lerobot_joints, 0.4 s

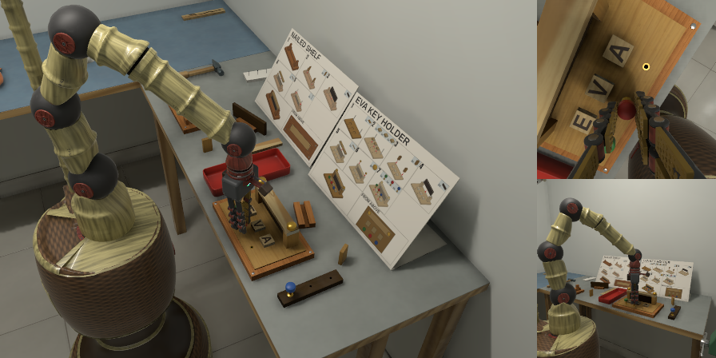R joints 36 -11 28 113 0 50 -157, 364 -239 68, 0 0 -100, -86 -51 0, 22. Torso joints 101. Base. Camera 44 -1112 1073, 30 67 -68, 91 -42 0
{"j1.pos": 35.9, "j2.pos": -10.6, "j3.pos": 28.3, "j4.pos": 112.6, "j5.pos": 0.2, "j6.pos": 49.8, "j7.pos": -156.8, "grip.pos": 17, "t1.pos": 100.6, "forward.pos": 0.0, "left.pos": 0.0, "turn_left.pos": 0.0}

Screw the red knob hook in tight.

{"j1.pos": 35.9, "j2.pos": -10.6, "j3.pos": 28.3, "j4.pos": 112.5, "j5.pos": 0.2, "j6.pos": 49.7, "j7.pos": -101.9, "grip.pos": 0, "t1.pos": 100.6, "forward.pos": -0.1, "left.pos": 0.0, "turn_left.pos": 0.0}
